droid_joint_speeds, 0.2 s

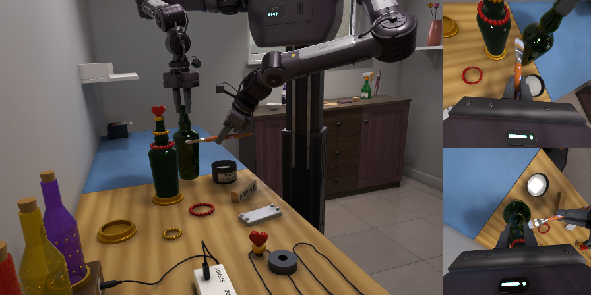R joints 96 75 -114 129 -75 -11 144, 330 -290 267, 0 -1 -100, 3 100 -1, 26. L joints 52 20 -92 97 -37 -21 -106, 341 -154 180, 2 -63 -78, -94 -28 20, 10. Torso joints 929. Base. Camera 1203 327 429, -84 -47 -27, -47 88 -6

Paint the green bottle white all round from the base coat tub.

[0.00, 0.00, 0.00, 0.00, 0.00, 0.00, 0.00, 1.00, 0.05, 0.02, 0.05, 0.12, -0.10, -0.04, 0.11, 1.00, 0.000, 0.000, 0.000, 0.00]
